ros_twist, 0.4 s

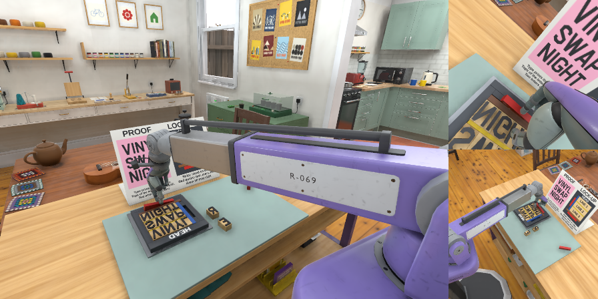R 690 297 70, -33 -6 -94, 93 15 -34, 12, tips 15 26 122, 15 70 123, 7 36 87, -9 31 78, -18 33 70. Base. Camera -33 394 550, 83 -41 -38, -43 -90 1

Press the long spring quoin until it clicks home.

twist: {linear: {x: -0.019, y: 0.119, z: 0.011}, angular: {x: 0.00, y: 0.00, z: 0.00}}
gripper: {position: 0.012}
thumb: {thumb_x: 0.000, thumb_y: 0.000, thumb_z: 0.000}
index: {index_x: 0.000, index_y: 0.000, index_z: 0.000}
middle: {middle_x: 0.000, middle_y: 0.000, middle_z: 0.000}
ring: {ring_x: 0.000, ring_y: 0.000, ring_z: 0.000}
little: {little_x: 0.000, little_y: 0.000, little_z: 0.000}
cmd_vel: {linear: {x: 0.000, y: 0.000}, angular: {z: 0.000}}
